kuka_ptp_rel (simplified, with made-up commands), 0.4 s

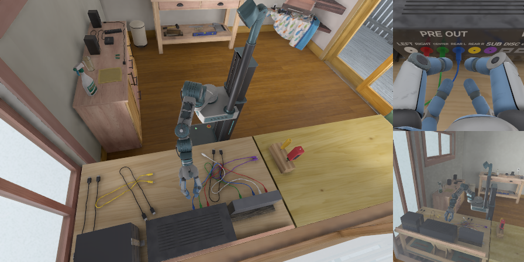R joints -40 -24 38 89 -19 6 120, 360 711 123, 1 77 -64, 70 -46 -54, 34, tips 0 -27 158, 27 0 158, 0 26 158, -27 0 158. Torso joints 557. Base. Camera 460 962 1083, -19 -54 -82, -97 24 7

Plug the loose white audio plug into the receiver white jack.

PTP_REL {A1 1.04, A2 -0.54, A3 -1.94, A4 1.83, A5 -1.48, A6 4.48, A7 -2.09}
GRIP(37.3)
SET_index({index_x 0.9, index_y 0.0, index_z -0.3})
SET_middle({middle_x 0.0, middle_y 1.6, middle_z 0.2})
